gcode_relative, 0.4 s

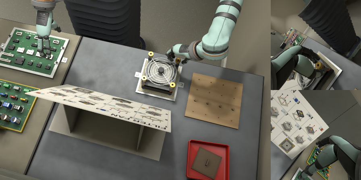R 462 15 244, 0 0 -100, 100 0 0, 81, tips 13 -10 103, 18 89 104, 3 90 105. L 336 416 96, 0 0 -100, 19 98 0, 28, tips 13 -19 104, 20 -60 105, 5 -60 105. Base. Camera 841 386 933, -38 -10 -92, -25 97 0

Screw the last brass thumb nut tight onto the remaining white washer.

T2 G91 G1 X-1.2 Y-1.2 Z-0.8 A0.0 B0.0 C0.0 S28.3
T2 M100 (middle) 1.0 0.5 -0.2
